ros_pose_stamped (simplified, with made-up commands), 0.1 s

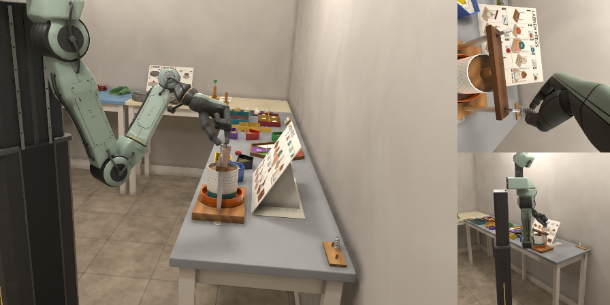R 342 395 284, 59 -29 -76, 52 85 9, 3, tips 21 40 149, 22 71 150, 8 54 75, -13 52 68. Base. Camera 1039 -694 632, -50 82 -29, 84 54 5
pose: {position: {x: 0.3420, y: 0.3949, z: 0.2837}, orientation: {x: 0.269, y: 0.897, z: -0.056, w: 0.345}}
gripper: {position: 0.0033}
thumb: {thumb_x: 0.0205, thumb_y: 0.0401, thumb_z: 0.1486}
index: {index_x: 0.0216, index_y: 0.0713, index_z: 0.1502}
middle: {middle_x: 0.0082, middle_y: 0.0539, middle_z: 0.0752}
ring: {ring_x: -0.0134, ring_y: 0.0522, ring_z: 0.0677}
base: {forward: 0.0000, left: 0.0000, turn_left: 0.000}

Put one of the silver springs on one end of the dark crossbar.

pose: {position: {x: 0.3420, y: 0.3950, z: 0.2786}, orientation: {x: 0.269, y: 0.897, z: -0.055, w: 0.345}}
gripper: {position: 0.0000}
thumb: {thumb_x: 0.0218, thumb_y: 0.0498, thumb_z: 0.1461}
index: {index_x: 0.0231, index_y: 0.0609, index_z: 0.1472}
middle: {middle_x: 0.0082, middle_y: 0.0535, middle_z: 0.0760}
ring: {ring_x: -0.0134, ring_y: 0.0523, ring_z: 0.0677}
